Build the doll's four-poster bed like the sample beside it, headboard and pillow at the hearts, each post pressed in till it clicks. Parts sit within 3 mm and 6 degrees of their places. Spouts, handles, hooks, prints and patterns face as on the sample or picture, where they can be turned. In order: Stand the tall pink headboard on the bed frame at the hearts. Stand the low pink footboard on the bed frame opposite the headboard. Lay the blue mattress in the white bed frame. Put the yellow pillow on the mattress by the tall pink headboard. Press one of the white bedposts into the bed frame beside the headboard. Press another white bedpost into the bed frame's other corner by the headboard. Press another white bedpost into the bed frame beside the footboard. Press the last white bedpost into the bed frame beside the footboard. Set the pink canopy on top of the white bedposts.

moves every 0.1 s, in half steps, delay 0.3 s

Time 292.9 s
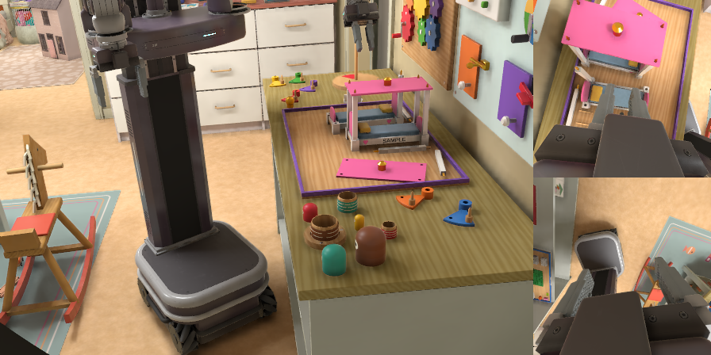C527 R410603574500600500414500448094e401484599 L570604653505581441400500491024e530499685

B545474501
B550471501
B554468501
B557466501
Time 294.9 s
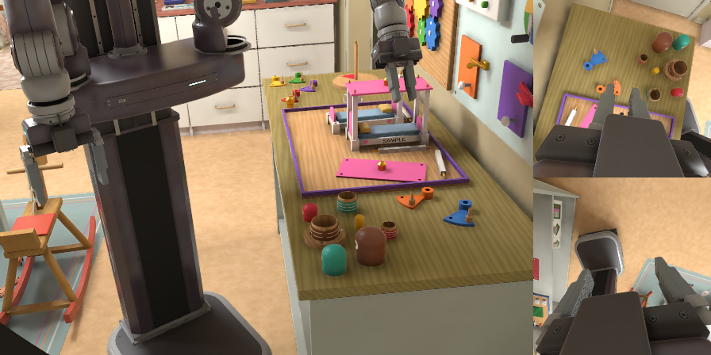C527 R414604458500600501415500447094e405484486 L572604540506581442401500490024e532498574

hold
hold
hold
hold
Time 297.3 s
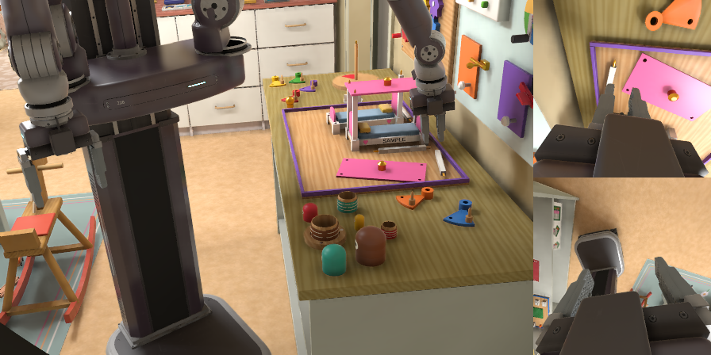C527 R414604456500600501415500447094e405484483 L597641563511599513401509510024e549528562

L510534514515502501500
L502524505
L497512501503500499500
L497504501
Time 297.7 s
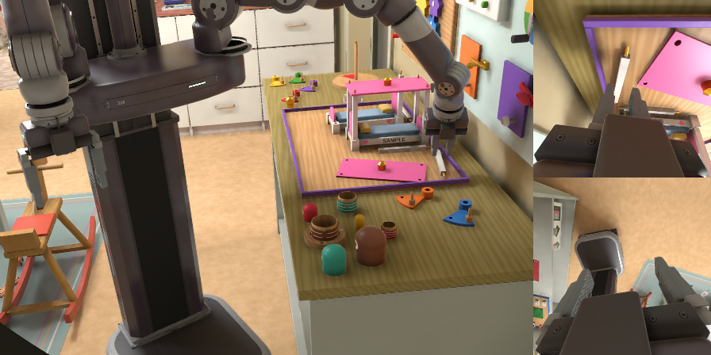C527 R414604456500600501415500447094e405484484 L605654572506592540401500516024e552553557

hold
hold
L498502499
L498508499
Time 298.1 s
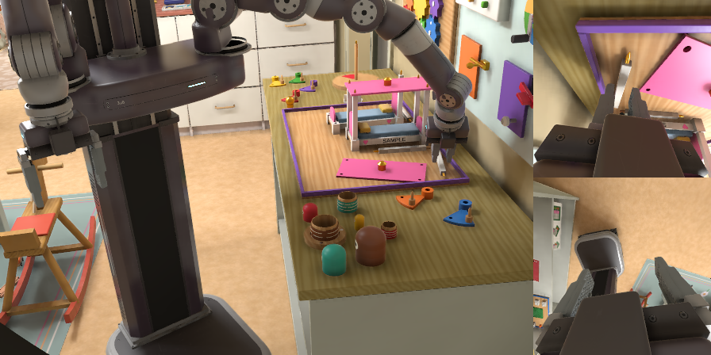C527 R414604456500600501415500447094e405484484 L605657572507591541401500516024e552556557

L497514501
L499518502
L500516500
L497512501500500500476
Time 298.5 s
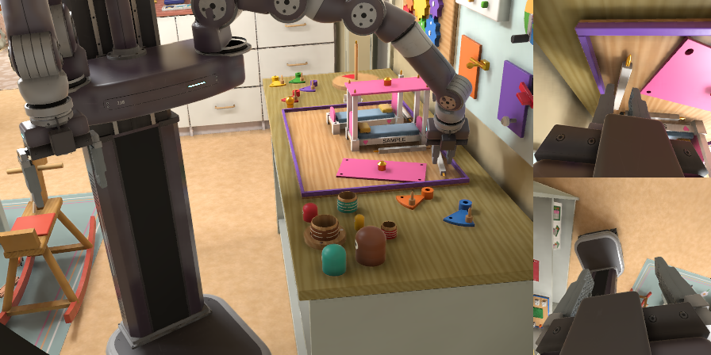C527 R414604456500600501415500447094e405484484 L605659572507591541401500516024e551558557

L497504501
hold
hold
hold
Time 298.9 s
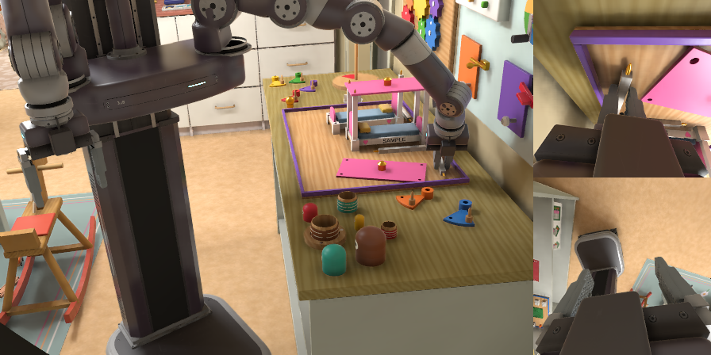C527 R414604456500600501415500447094e405484484 L605661572507591541401500516012e551562557

L497490501
L497476501
L496456499
L494438498
L491416497
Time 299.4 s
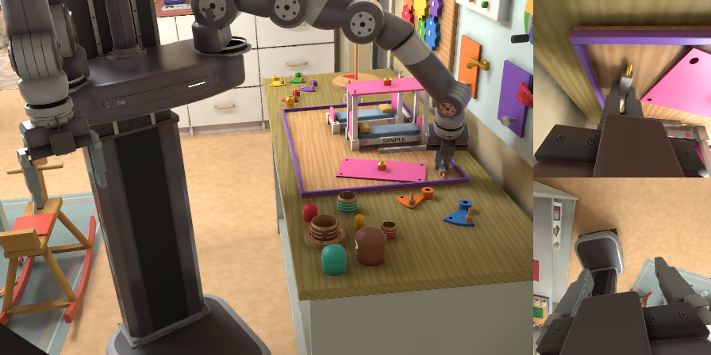C527 R414604456500600501415500447094e405484484 L605660572507591541401500517011e551559557

L487400495
L488392493
L487392495
L484394503
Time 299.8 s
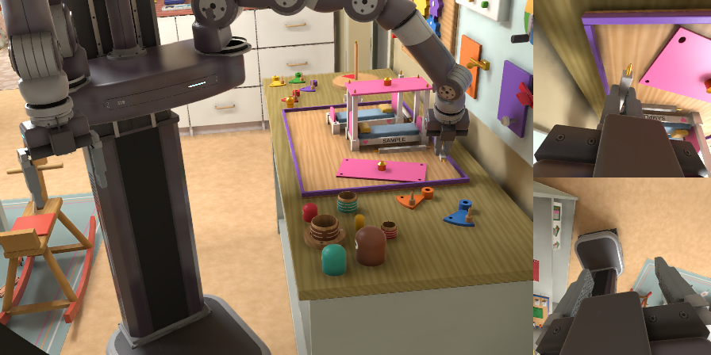C527 R414604456500600501415500447094e405484483 L604646571507591541401500517011e551541557

L481398517
L482408538498496499500
L479422558495490496500
L479438575491482490500
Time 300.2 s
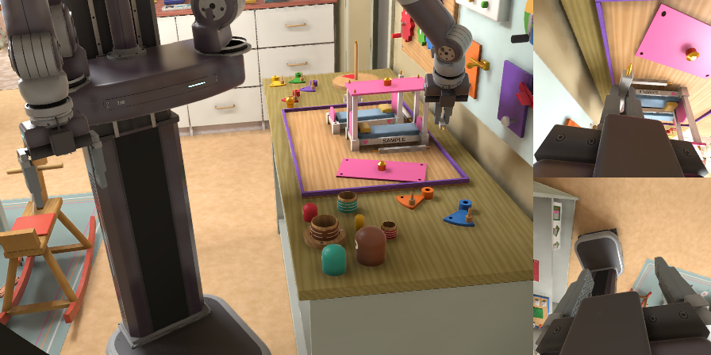C527 R414604456500600501415500447094e405484484 L602624571507591541401500517011e547522558

L477452585488472485500
L480464590484462479500
L480474595479456475500
L481482599477454475500
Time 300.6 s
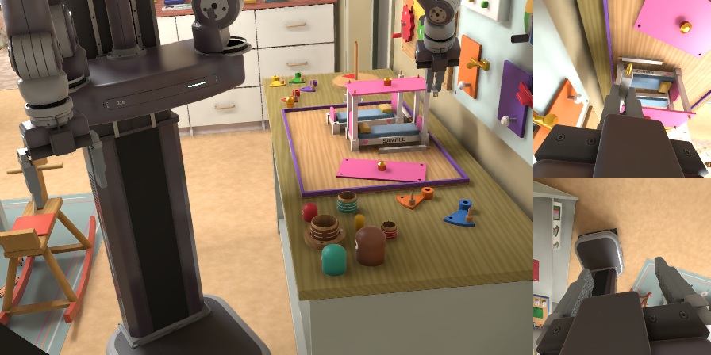C527 R414604456500600501415500447094e405484484 L598611582508592538401505510011e543510565

L481486599477454475500
L484490596480454473500
L485494593481454472500
L487496589479456469500
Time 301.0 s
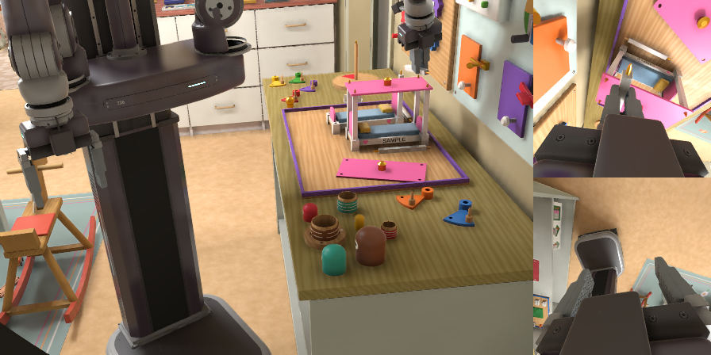C527 R414604456500600501415500447094e405484483 L595605605515596526406522473011e535502584

L487498589478458466500
L489500588479460465500
L490500586479460465500
L491500582479462465500
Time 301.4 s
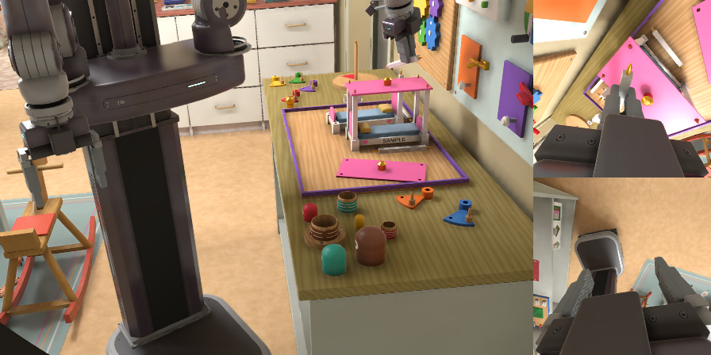C527 R414604456500600501415500447094e405484483 L593604622526595518423531444011e531501594

L493500578478464462500
L495500577477468459500
L496502575475470457500
L496508573474472454500
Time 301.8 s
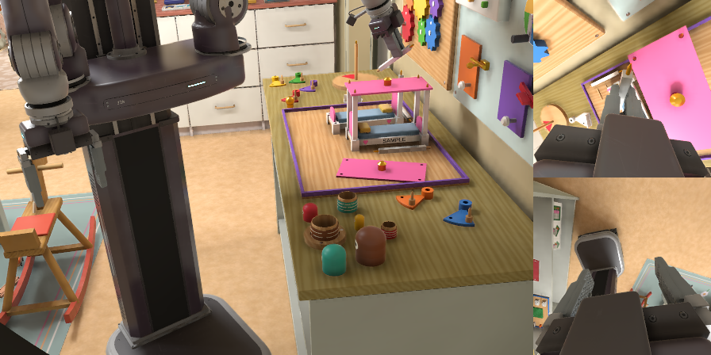C527 R414604457500600501415500447094e405484483 L591605643547587512456535417011e523505609

L497512571474474454500
L499522559474476456500
L502532548473480458500
L506546525476484461500
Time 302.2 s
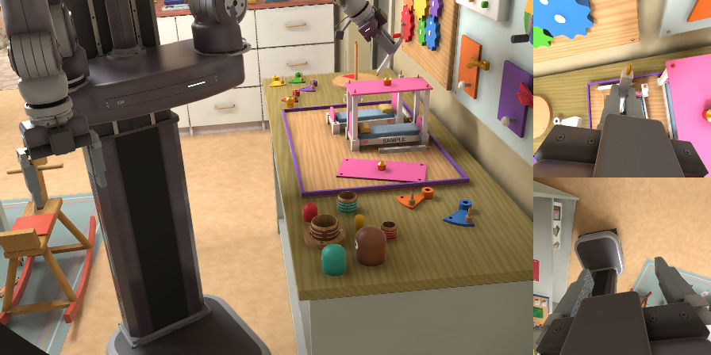C527 R414604457500600501415500447094e405484483 L590607659569572509486526405011e516519619

L511556506479488465500
L510562495482492472500
L507560492488496481500
L505546491493498491500
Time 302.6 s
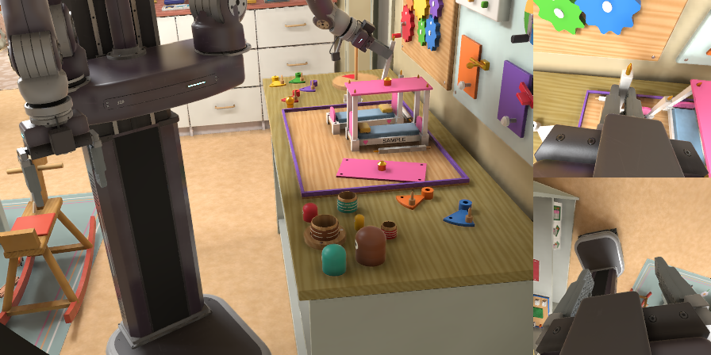C527 R414603457500600501415500447094e405484483 L591616668585552508505509400011e513537627

L503528492
L500512494499500497500
hold
hold
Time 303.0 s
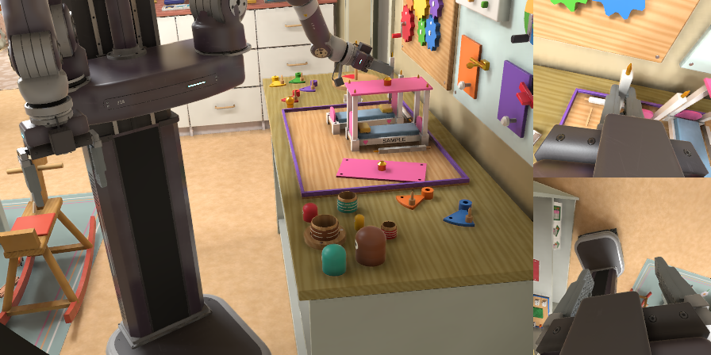C527 R414603457500600501415500447094e405484483 L593627668590543508509500400011e514549628

hold
L501498498
hold
L499500497
L499502497
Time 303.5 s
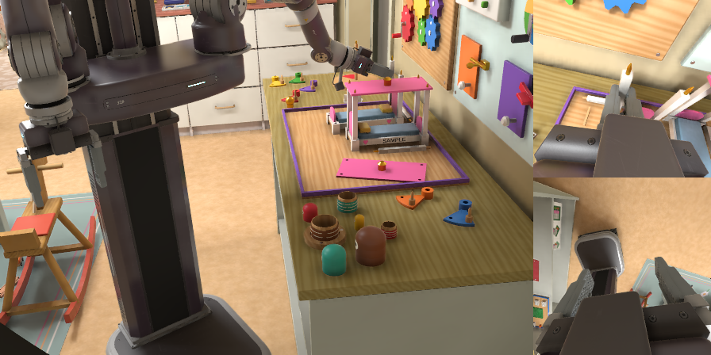C527 R414604457500600501415500447094e405484483 L593628668590542508509499400011e514551628

L499504497
L499506497
L499506497
L499506497
